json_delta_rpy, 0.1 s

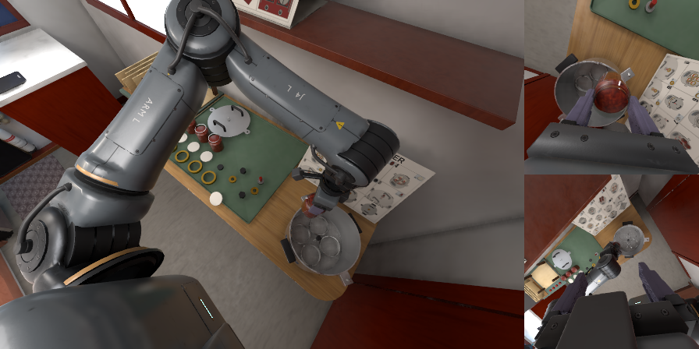R 450 -13 747, 16 11 -98, -31 -94 -15, 94. L 443 54 283, 0 0 -100, 94 35 0, 60. Base. Head 47 63. Camera 203 46 791, 31 33 -89, 73 -68 0

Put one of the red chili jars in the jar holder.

{"left": {"position": {"x": 0.9, "y": -24.7, "z": -12.9}, "rotation": {"roll": 0.2, "pitch": 0.1, "yaw": 0.4}, "grip": 0.53}}
